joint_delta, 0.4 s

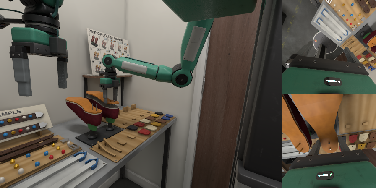R joints 15 16 -27 95 21 -101 27, 517 -184 177, 0 0 -100, 3 -100 0, 61. L joints 47 52 -81 135 -127 89 -69, 340 193 301, 0 0 -100, 50 -86 0, 110. Torso joints 924. Base. Camera -37 343 353, 55 -82 -18, -83 -56 5

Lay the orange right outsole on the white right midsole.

R495497496471494531494515 B500500500
